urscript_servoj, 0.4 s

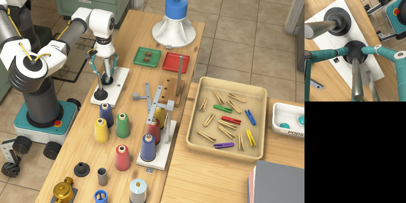R joints 61 46 -90 129 62 -86 -34, 402 -116 59, -2 2 -100, -46 89 2, 29, tips 0 -20 198, 18 10 199, -18 11 199. Torso joints 462. Base. Camera 779 -1217 1214, -10 65 -75, 98 19 3
servoj([1.0672, 0.8090, -1.5771, 2.2535, 1.0822, -1.4943, -0.5900])
rq_move(213)
set_thumb([0.000, -0.020, 0.198])
set_index([0.018, 0.010, 0.199])
set_middle([-0.018, 0.011, 0.199])
set_torso([0.462])
set_base([0.000, 0.000, 0.0000])

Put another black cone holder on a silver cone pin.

servoj([1.0445, 0.8031, -1.5918, 2.2321, 1.0481, -1.4737, -0.5964])
rq_move(235)
set_thumb([0.000, -0.011, 0.195])
set_index([0.000, 0.002, 0.193])
set_middle([-0.001, 0.004, 0.194])
set_base([0.000, 0.000, 0.0002])
